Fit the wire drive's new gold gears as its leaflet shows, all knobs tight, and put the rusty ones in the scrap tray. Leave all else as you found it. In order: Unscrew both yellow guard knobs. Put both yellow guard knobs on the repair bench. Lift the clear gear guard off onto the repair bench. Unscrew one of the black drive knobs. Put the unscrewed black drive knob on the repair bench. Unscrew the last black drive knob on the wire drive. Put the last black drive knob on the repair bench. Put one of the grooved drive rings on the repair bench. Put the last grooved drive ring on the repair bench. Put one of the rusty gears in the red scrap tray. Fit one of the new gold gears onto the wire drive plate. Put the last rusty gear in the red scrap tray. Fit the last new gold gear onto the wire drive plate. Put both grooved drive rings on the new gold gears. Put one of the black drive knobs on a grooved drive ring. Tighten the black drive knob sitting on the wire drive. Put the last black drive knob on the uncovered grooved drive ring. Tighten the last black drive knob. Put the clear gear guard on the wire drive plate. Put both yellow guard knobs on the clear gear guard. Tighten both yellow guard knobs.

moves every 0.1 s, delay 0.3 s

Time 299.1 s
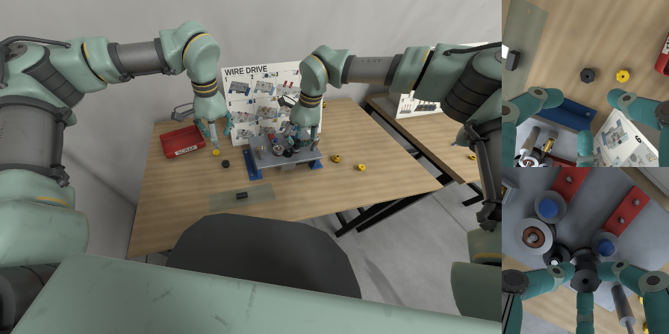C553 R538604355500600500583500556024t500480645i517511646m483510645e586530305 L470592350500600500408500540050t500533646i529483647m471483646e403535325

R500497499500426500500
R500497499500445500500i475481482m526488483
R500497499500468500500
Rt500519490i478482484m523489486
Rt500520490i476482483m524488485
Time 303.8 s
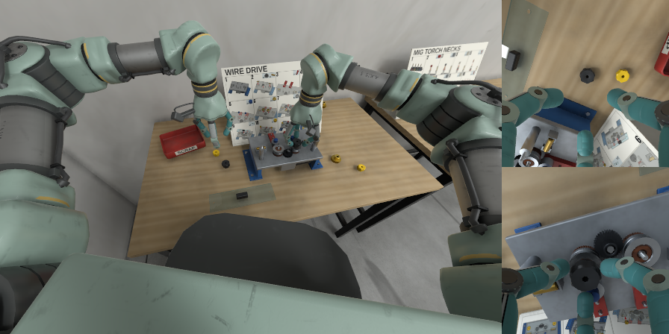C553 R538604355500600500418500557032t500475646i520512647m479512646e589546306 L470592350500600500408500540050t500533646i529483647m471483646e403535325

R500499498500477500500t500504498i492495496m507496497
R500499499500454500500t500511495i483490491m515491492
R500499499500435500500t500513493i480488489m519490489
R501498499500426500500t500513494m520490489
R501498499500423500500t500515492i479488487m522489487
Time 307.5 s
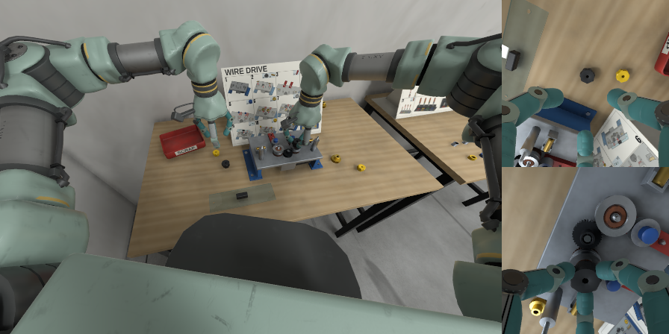C553 R538604355500600500487500599026t500479646i519510646m481510646e585527305 L470592350500600500408500540050t500533646i529483647m471483646e403535325

R501498498500570500500t500497499i502502499
R501498498500575500500t500497500i502502500
R501498498500577500500i503502501m497502501
R500499498500577500500t500498501i503502501
R500499499500578500500t500498501
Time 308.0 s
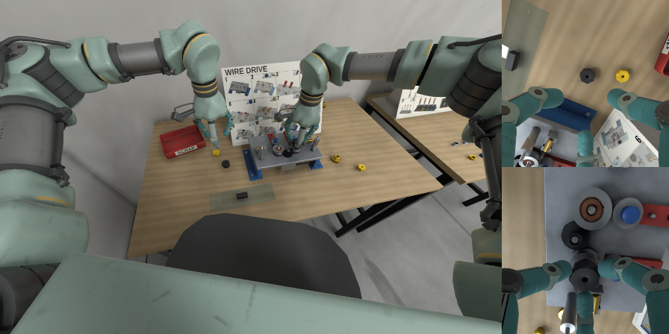C553 R538603355500600500543500590033t500475645i521512646m478512645e586528305 L470592350501600500408500540050t500533646i529483647m471483646e403535325

R500499499500578500500t500498501e501511502
R500498499500578500500i501501500m499501500
R501499498500578500500
R501499498500577500500
R501499498500577500500
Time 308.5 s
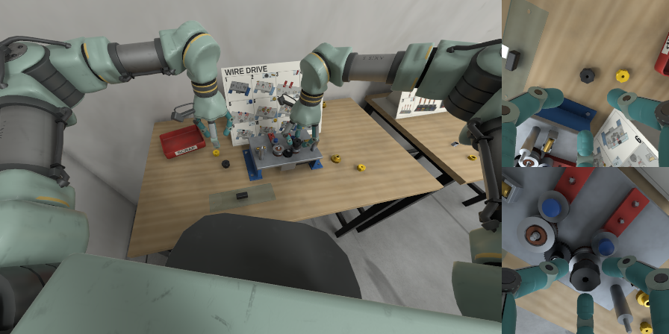C553 R538603355500600500600500498040t500472646i524514646m476514646e587530305 L470592350501600500408500540050t500533646i529483647m471483646e403535325

R500498499500577500500t500499500
R500499499500578500500
R500499499500578499500
R500499499500578500500
R500499499500578500500
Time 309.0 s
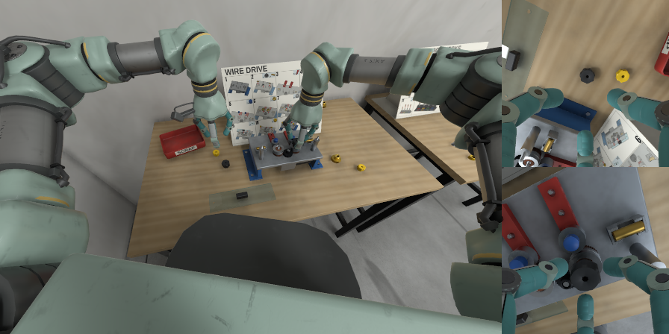C553 R538603355500600500549500413041t500471646i525514646m475514646e588533305 L470592350500600500408500540050t500533646i529483647m471483646e403535325

R500499499500578500500
R500499498500577500500
R500498498500577500500
R500498498500577500500
R501499499500578500500e499516503
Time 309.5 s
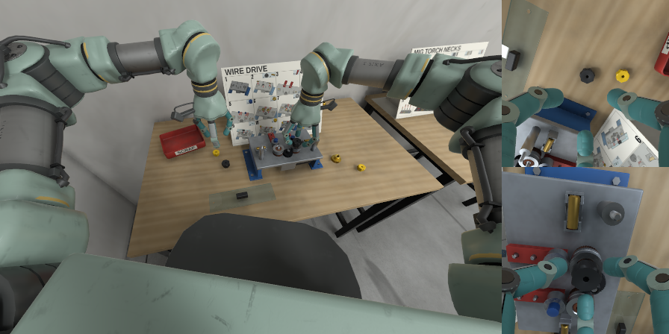C553 R538603355500600500448500414041t500471646i525514646m475515646e588537306 L470592350500600500408500540050t500533646i529483647m471483646e403535325

R501499499500578500500
R501499499500565500500
R500499499500543500500
R500499498
hold
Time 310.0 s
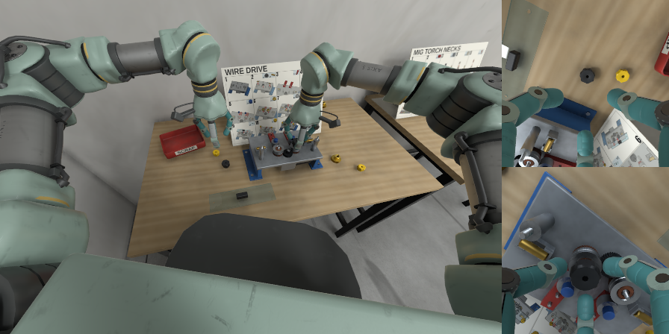C553 R538603355500600500400500500041t500471646i525514646m475515646e589542306 L470592350500600500408500540050t500533646i529483647m471483646e403535325

hold
hold
R500500500t500503500i497498500m503498500
R500501500t500509500i496498500
Rt500504500i496498500m503498500
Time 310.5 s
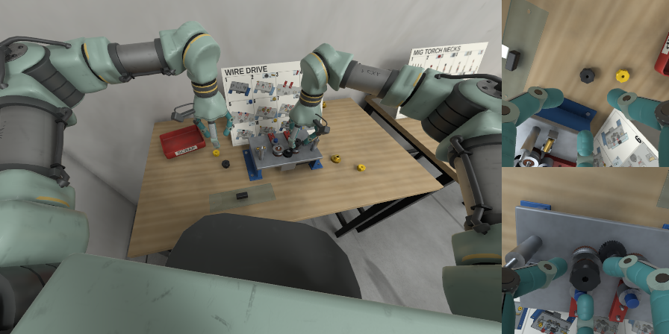C553 R538603355500600500402500519041t500471646i525514646m475514646e589543306 L470592350500600500408500540050t500533646i529483647m471483646e403535325

Rt500504500i496498500m504498500
Rt500503500i496498500
R500499499500496500500i496498500m503498500
R501499499500477500500t500503499i496497498m503498499
R500499499500454500500t500509496i488493494m511493495
R500499499500435500500t500510495i486491492m513493493
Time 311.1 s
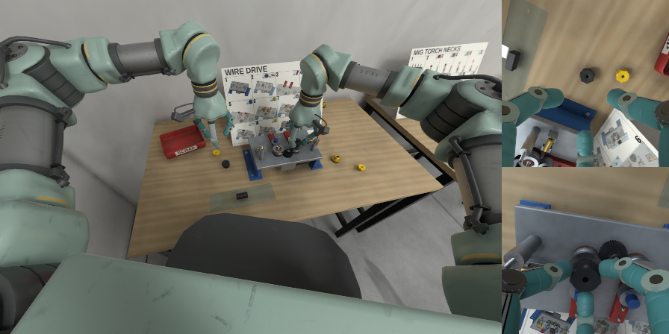C553 R538604355500600500402500518030t500478647i520512647m480512646e589543306 L470592350500600500408500540050t500533646i529483647m471483646e403535325

R500498499500426500500t500512494i485490491m515492492
R500498499500424500500t500514494i482488490m517491491
R500498499500423500500t500517492i478486487m522489488
R500498499500423500500t500520490i475484484m525487485
R501498499500422500500t500522488i472482480m528485481
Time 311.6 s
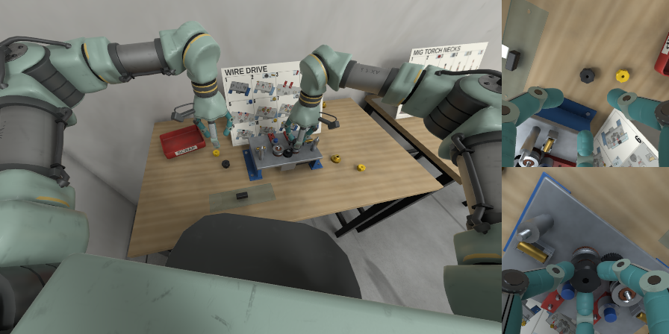C553 R538604355500600500417500444025t500480645i518511646m482510645e588540306 L470592350500600500408500540050t500533646i529483647m471483646e403535325

R501498499500422500500t500522487i471482479
R501497499500422500500t500522488i471482480
R501497499500422500500t500521488i472482480
R501497499500422500500i471482479m529485480
R501497499500422501500
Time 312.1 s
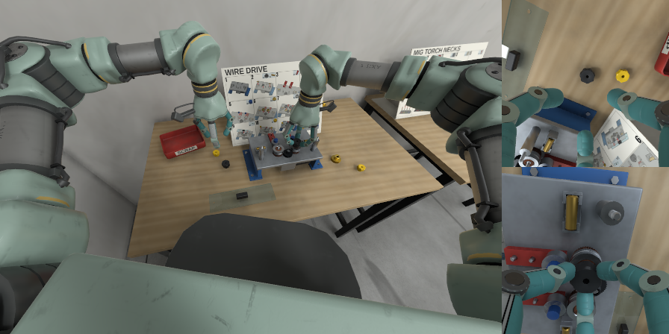C553 R538604355500600500496500400024t500481645i518511646m482510645e587535306 L470592350500600500408500540050t500533646i529483647m471483646e403535325

R501497499500423501500
R501497499500423501500
R501497499501423500500
R501497499501422500500
R501497500501422500500
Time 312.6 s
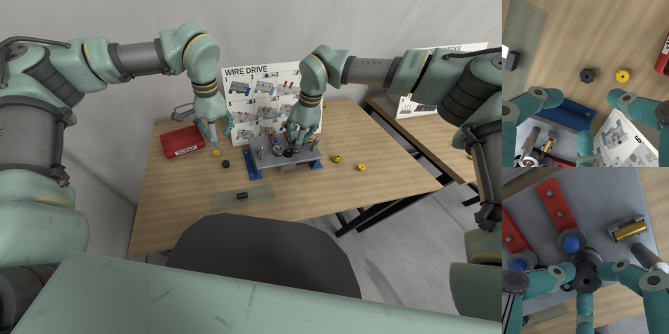C553 R538604355500600500585500447024t500481645i518511645m482510645e587532305 L470592350501600500408500540050t500533646i529483647m471483646e403535325

R501497500500422500500
R501497500500422500500
R501497500500422500500t500522487i472481479m530487480
R500497500500422501500
R500497500500422501500
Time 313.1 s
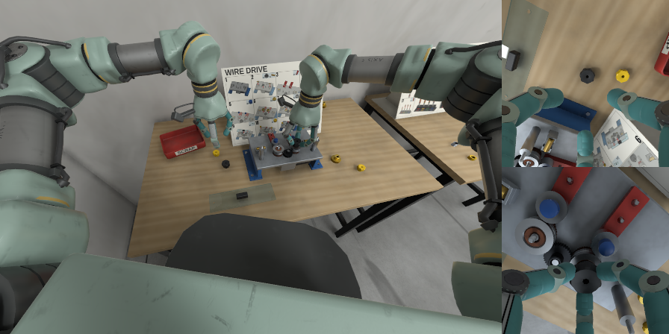C553 R538604355500600500589500546024t500480645i517511645m482509645e586529305 L470592350500600500408500540050t500533646i529483647m471483646e403535325

R500497500500426500500
R500497500500446500500
R500497500501469500500
hold
hold
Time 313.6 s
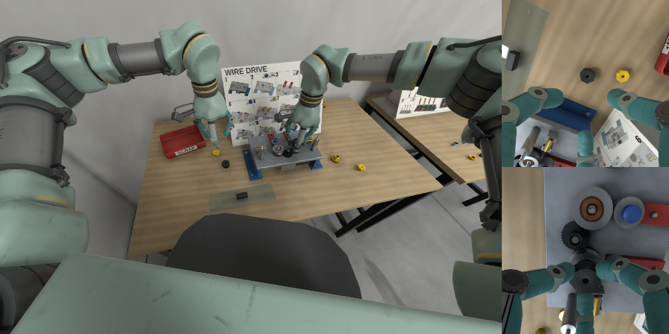C553 R538604355500600500505500600024t500480645i518509645m483510645e585527305 L470592350500600500408500540050t500533646i529483647m471483646e403535325

R500497499500499500500
Ri470484479m528487481
hold
hold
Rt500512495i484491492m515493493
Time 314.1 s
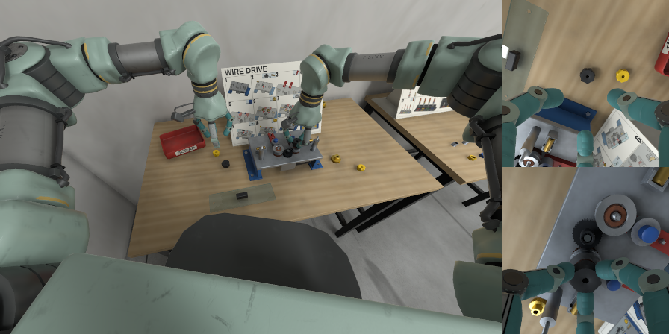C553 R538604355500600500487500599024t500480645i519509645m483510645e585527305 L470592350500600500408500540050t500533646i529483647m471483646e403535325

R499497499500505500500t500499500i500499500m501500500
R499497499500524500500t500498500i501500500m499501500
R499497499500546500500t500498500i502501500m498501500
R500498499500565500500t500498499i502502499m497501499
R500498499500574500500t500496500i504504500m495502500
R501499499500577500500t500494500m495503500
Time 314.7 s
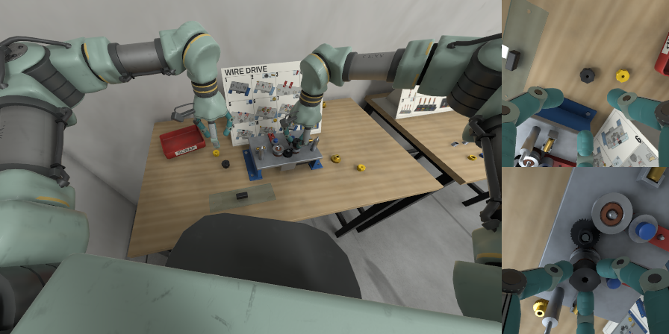C553 R538603355500600500514500599030t500476646i521510646m481512646e585527305 L470592350500600500408500540050t500533646i529483647m471483646e403535325

R500499498500577500500t500496501i503503501m496503501
R501499498500577500500i502502501
R500499498500577500500t500499501m498501501
R501499498500578500500e502512502
R500499498500578500500
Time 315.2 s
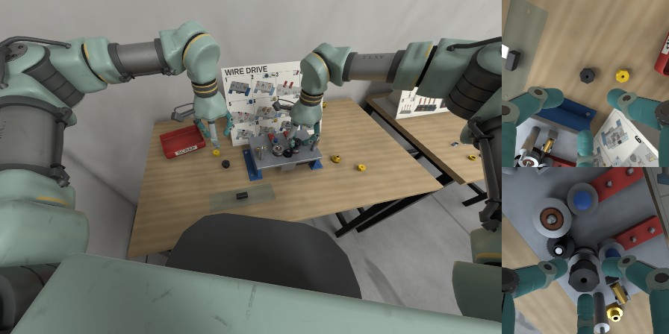C553 R538603355500600500592500539041t500471646i525514646m476515646e586529305 L470592350500600500408500540050t500533646i529483647m471483646e403535325

R501499499500578499500
R500499499500578499500
R500498499500578500500
R500498498500577500500
R501499498500577500500
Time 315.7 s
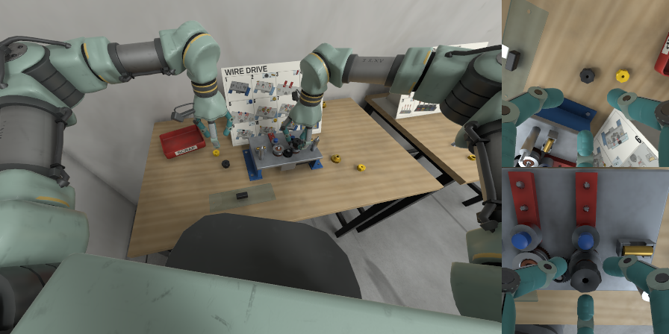C553 R538603355500600500580500440042t500470647i525514647m475515646e587532305 L470592350500600500408500540050t500533646i529483647m471483646e403535325

R501499499500577500500
R501499499500578500500
R500499499500578500500
R500499498500578500500
R500499498500577500500
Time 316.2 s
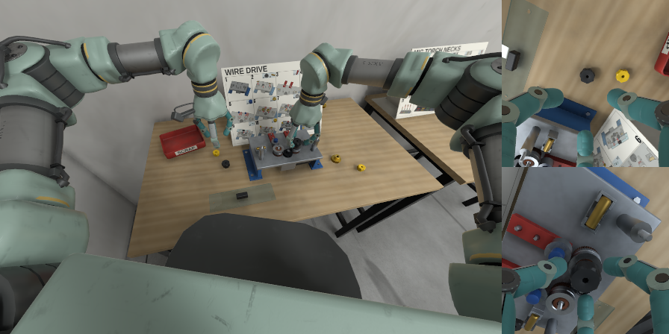C553 R538603355500600500498500400042t500470647i525514647m475515646e588535306 L470592350500600500408500540050t500533646i529483647m471483646e403535325

R500498499500577499500
R500499499500578500500
R500499499500578500500
R500499499500574500500
R500499498500554500500
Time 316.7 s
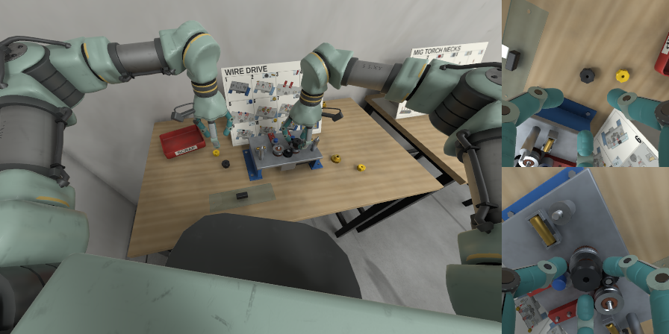C553 R538603355500600500408500461042t500470647i525514647m475515646e588539306 L470592350500600500408500540050t500533646i529483647m471483646e403535325

R501499498500532500500
hold
hold
R500499499
hold
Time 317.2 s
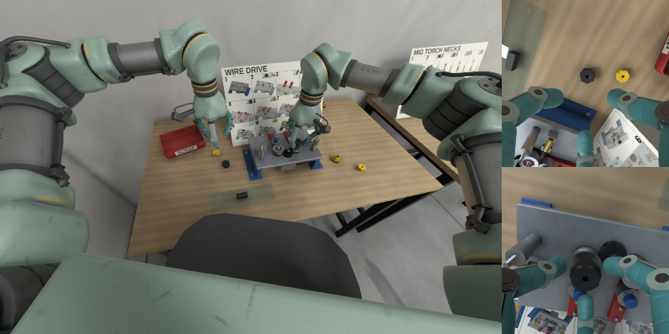C553 R538603355500600500402500519042t500470647i525514647m475515646e589542306 L470592350500600500408500540050t500533646i529483647m471483646e403535325

Rt500505500i495498500m504498500
hold
R500500498t500505500m504497500
Rt500505500i495497500m504497500
Rt500505500m504497500
Rt500502500i499499500m502499500
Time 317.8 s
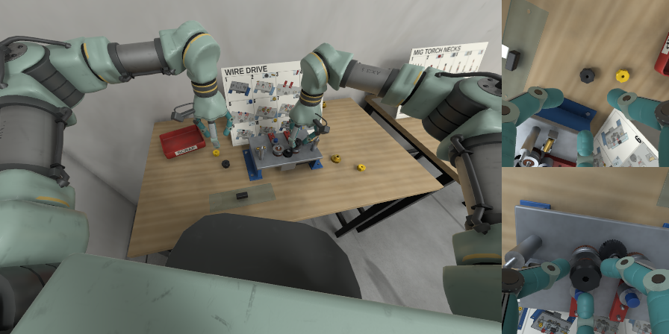C553 R538603355500600500402500519034t500475647i521512647m478513646e589542306 L470592350500600500408500540050t500533646i529483647m471483646e403535325

R500499499500487500500t500507497i490494495m509495496
R500499499500465500500t500512494i483490491m515491492
R500499499500443500500t500514493i481489489m517490490
R500498499500430500500i484490491m516492492
R500497499500424500500i483489490m517492491
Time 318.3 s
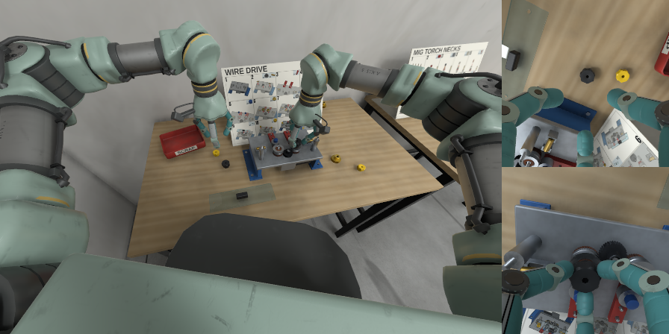C553 R538604355500600500400500508026t500479646i518511646m481510646e589542306 L470592350500600500408500540050t500533646i529483647m471483646e403535325

R500497500500423500500t500516492i480487487m521490488
R500497499500422500500t500518491i476485485m524488486
R500497499501422500500t500521489i473484482m526486483
R500497499501422501500m527486483
R500497499501422501500
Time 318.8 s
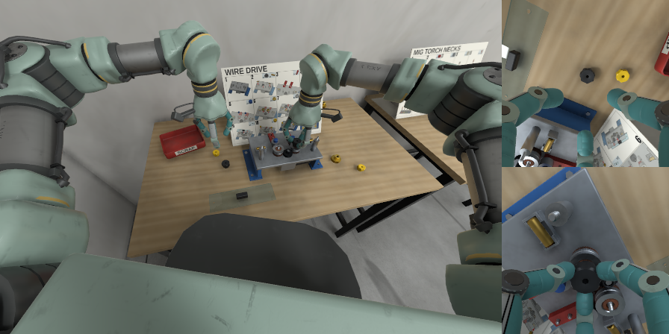C553 R538604355500600499438500422025t500480645i518511646m482510645e588537306 L470592350500600500408500540050t500533646i529483647m471483646e403535325

R500497499500423500500
R500497499500423500500
R500497499500423500500t500519490i474483483m526487484
R500497499500422500500
R500497499500422500500
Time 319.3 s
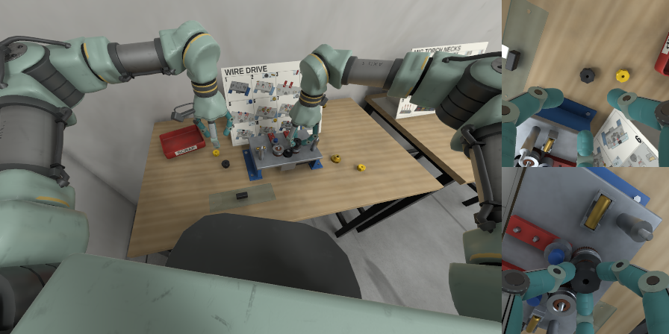C553 R538603355500600500546500411024t500480645i517511646m482510645e587533305 L470592349500600500408500540050t500533646i529483647m471483646e403535325

R500497499500422500500
R500497499500422501500
R500497499500422501500i475484483m526488484
R500497499500422501500
R500497499500422500500
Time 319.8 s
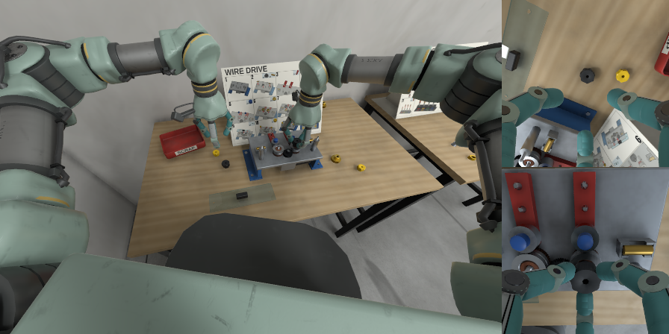C553 R538603355500600500599500486024t500480645i517511646m481510645e586530305 L470592350500600500408500540050t500533646i529483647m471483646e403535325

R500497499500423500500
R500497499500423500500
R501499499500422500500
R501500499500422500500
R501499499500435501500
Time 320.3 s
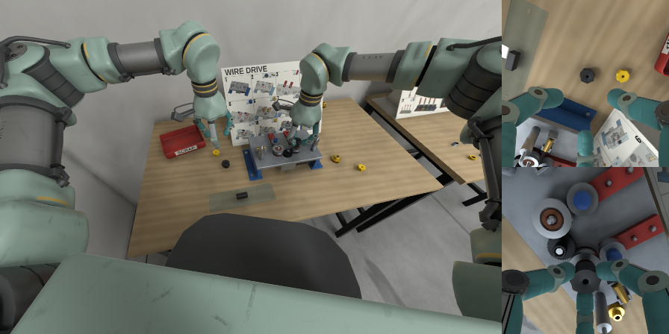C553 R538603355500600500562500578024t500480645i518510646m482510645e585528305 L470592350500600500408500540050t500533646i529483647m471483646e403535325

R500497499500457501500
R500496499
hold
Rt500514493i480489488m520492490
Rt500513494i481489489m518492491
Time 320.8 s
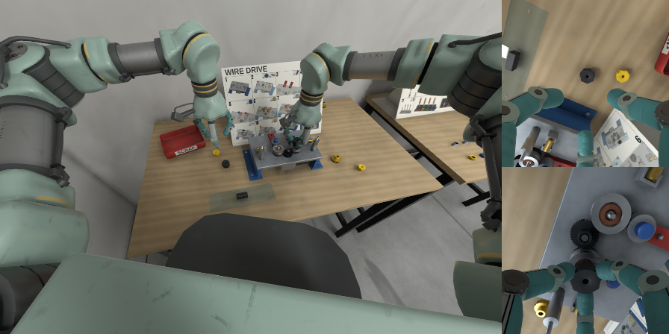C553 R538603355499600500489500599024t500480645i518510646m482510645e585527305 L470592350500600500408500540050t500533646i529483647m471483646e403535325

hold
Ri480489488m519492490
R500498499 L502499499
R500493499 L508498497
R501488500 L517498495
R505480509500505500500 L534497492
R513477518500510499500 L549497490
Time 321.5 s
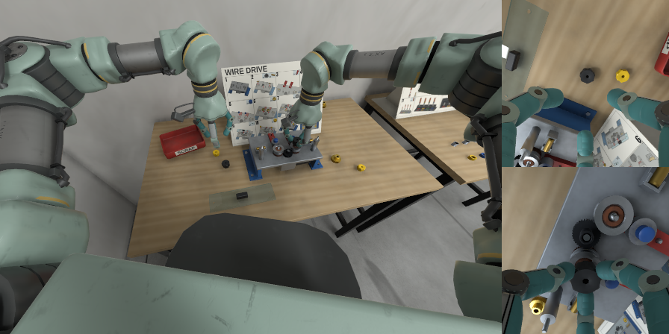C553 R538602355499600500487500599025t500480646i518510646m482511645e585526305 L470592350500600500408500540050t500533646i529483647m471483646e404535325

R529480528500516499500 L563497491500501500500
R545486532500520500500 L570499494
R559496527500523500500 L573502500
R567504519501524500500t500514493i478489488m519490490 L574505505
R571512509501524499500 L572509511
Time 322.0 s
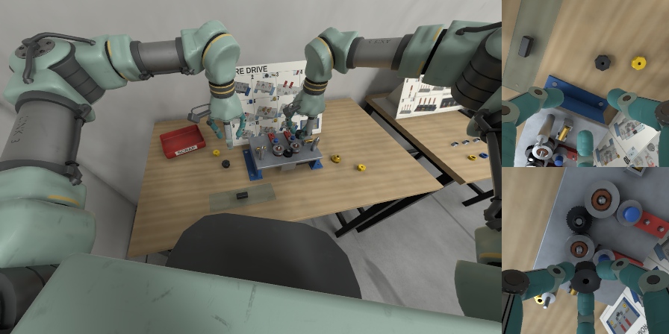C553 R545595363500600499501501600025t500480645i518510646m482511645e584524305 L488591346500600500409500541050t500533646i529483647m471483646e420535331

R572517501501524499500 L567514515501500500500
R570522495500524499500 L556524516
R568527492500525499500 L542532514
R565531490500525499500 L525536509
R562536489500524499500 L511534504
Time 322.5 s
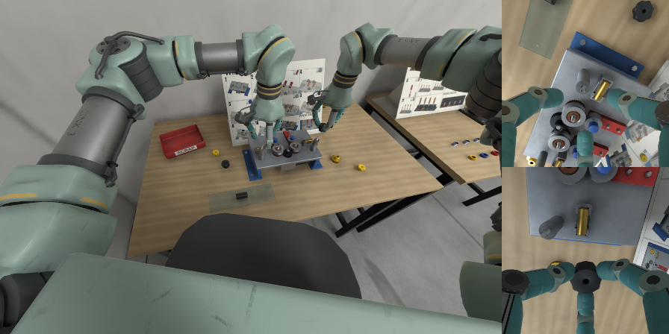C553 R572600367500600500533500594025t500480645i518511646m482511645e594529300 L515596350500600500409500541050t500533646i529483647m471483646e447537333

R556540490501523499500 L502527501
R549544490501523500500 L499519499
R536545492501520500500
R525543494500517500500 L499504499500500500500
R512535496500511499500
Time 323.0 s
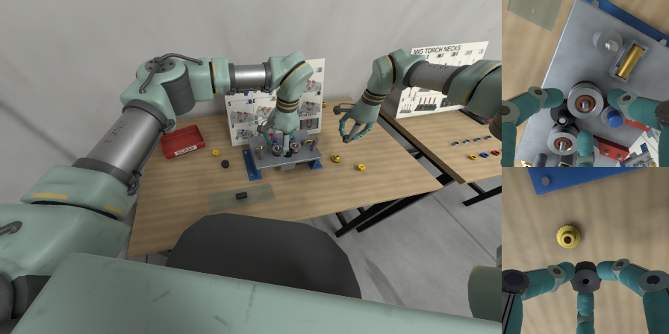C553 R595614362500600500561500579025t500480645i518511646m482511645e605538294 L522608352500600500409500541050t500533646i529483647m471483646e454545333

R504525498
R500514499
R499506499
hold
hold
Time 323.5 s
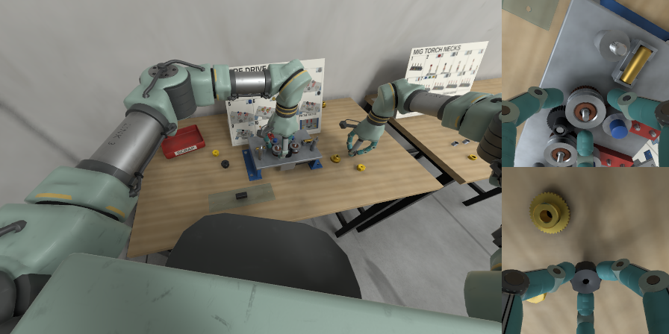C553 R602628361501600500573500568025t500480645i518511646m482511645e607547294 L522610352500600500409500541050t500533646i529483647m471483646e454546333

hold
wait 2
R497498498 L498499499
hold
hold
R498498499
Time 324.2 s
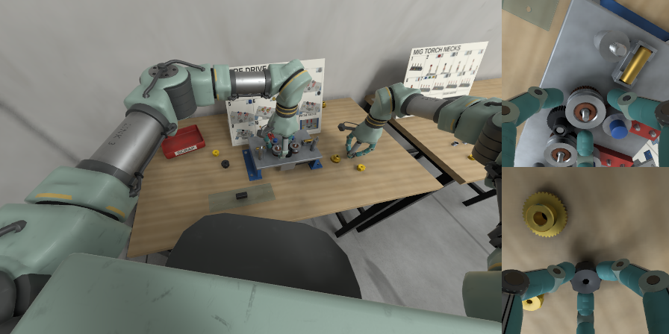C553 R602629361501600500573499568025t500480645i518511646m482511645e607547294 L522610352500600500409500541050t500533646i529483647m471483646e454546333

L498498498
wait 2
Rt500507497i488494495m510495496 Lt500496500i496502500m504502500
Rt500499500i499500500m501500500
Rt500498500i501501500m499501500 Lt500495500i496502500m504502500
R499497498t500498500i502501500m498501500 Lt500496500i496503500m504503500
R499490498t500497500i503502500m497502500 Lt500496500i496503500m504503500
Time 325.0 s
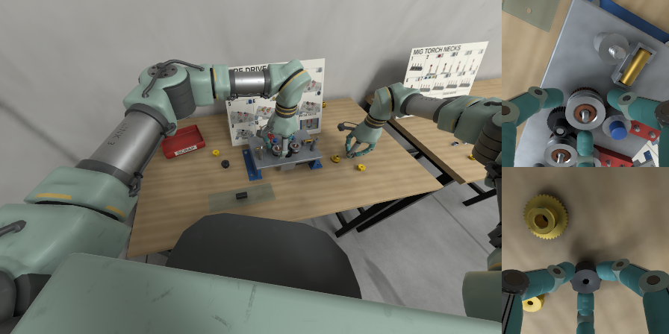C553 R602629361501600500573499568026t500480645i518511646m482511646e607547294 L521610352500600500409500541047t500532646i527484647m473484646e453546333

R497482499500501501500t500492500i508504500m493504500 Lt500496500i496502500
R490473499500505500500t500491501i509505500m492505500 Lt500497499i495502498m504502498
R479469500500510500500t500492501i507504500 Lt500493497i490505496m509505496
R464465503500516500500 Lt500490496i486508494m513507494
R452462507500521500500 Li488508494
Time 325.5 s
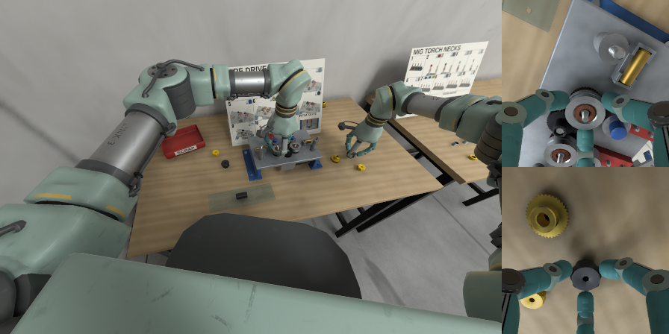C553 R601625361500600500574500567042t500471646i525515646m475514646e607545293 L521610352500600500409500541037t500526647i523487647m477487647e453546333

R443461512500524500500t500499500 L498494499
R438461516500525500500t500499500 L498488498
R436463518500526500500 L499479498i489507495
R435465518500526500500 L498473500
R434467514500526500500 L492471508
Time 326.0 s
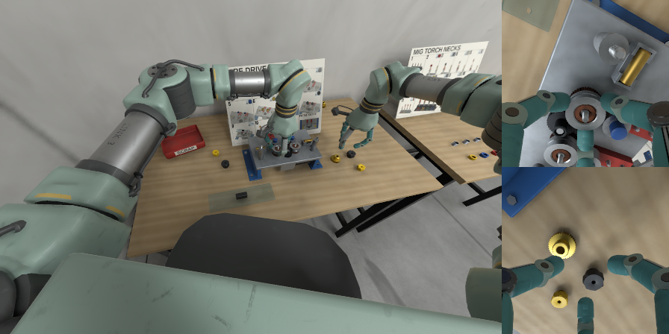C553 R586613364500600500587500549050t500467647i529517647m471517646e600537298 L521609352500600500409500541034t500525646i521487646m478488646e453546333

R432469508500526500500 L483473517t500489496i487508494m514507494
R432472496500526500500 L467479525t500488495i485510493m516508493
R433477483500526500500 L452487526500501500500t500486495i483511492m517509492
R439486467500525500500 L439498516
R448496456500525500500 L433507502
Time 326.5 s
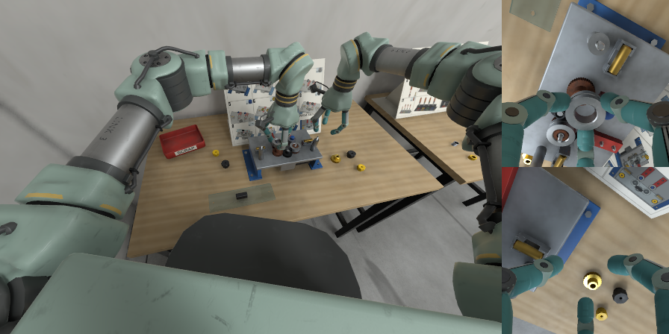C553 R562600372500600500599500515051t500467647i529517647m471517646e584530306 L519600355500600500409500541034t500525646i521487646m478488646e451539333

R462510455500523500500 L434515487500501500500t500487494
R474521461500521500500 L437521475
R486530474 L442526466500501500500
R493532486500508501500 L446529461
R498527495 L450531458500501500500
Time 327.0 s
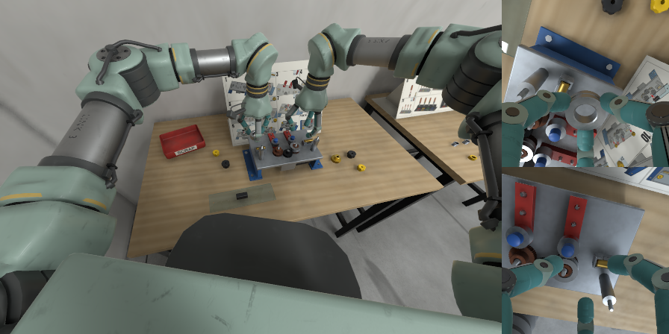C553 R540599358501600500598499480051t500467647i529517647m471517646e584527305 L494602359500600500409500542033t500525646i521488646m479488646e428540333

R500519498 L453534457
R500511499 L456537458499501500500
L460539461
L469539468499501500500
L478537477
